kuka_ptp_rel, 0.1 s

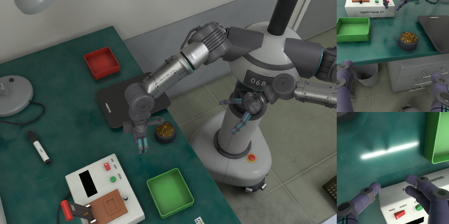R joints 135 -7 -40 85 49 -55 -90, 415 -303 78, 28 2 -96, 74 63 23, 27, tips 0 -20 96, 8 19 96, -8 19 96. L joints 121 24 77 133 51 42 -10, 270 -79 119, 43 -72 -54, -86 -51 0, 83, tips 0 50 96, 8 -49 97, -8 -49 97. Torso joints 128. Camera 763 -118 844, -53 -15 -84, -28 96 1

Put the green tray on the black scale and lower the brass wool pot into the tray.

R: PTP_REL {A1 -1.17, A2 -0.18, A3 1.52, A4 -3.42, A5 0.00, A6 -2.18, A7 2.51}
R: GRIP(27.8)
